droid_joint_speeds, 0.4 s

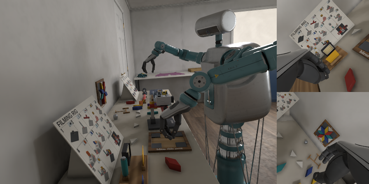R joints 117 73 -87 109 87 -75 26, 499 -337 329, 0 0 -100, 97 23 0, 36, tips 15 21 124, 24 72 125, 6 73 125. L joints 54 105 -63 118 76 -36 26, 407 482 154, 0 0 -100, -100 -1 0, 0, tips 14 -44 124, 24 -51 125, 6 -53 125. Torso joints 291. Base. Camera 453 1119 454, 10 -98 -19, -99 -8 -8

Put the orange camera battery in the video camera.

[-0.35, 0.05, -0.17, -0.16, -0.58, 0.25, 0.55, 0.62, 0.000, 0.000, 0.000, 0.000, 0.000, 0.000, 0.000, 0.000, 0.000, 0.00, 0.00, 0.00, 0.00, 0.00, 0.00, 0.00, 1.00, 0.000, 0.000, 0.000, 0.000, 0.000, 0.000, 0.000, 0.000, 0.000, 0.000, 0.000, 0.000, 0.000]
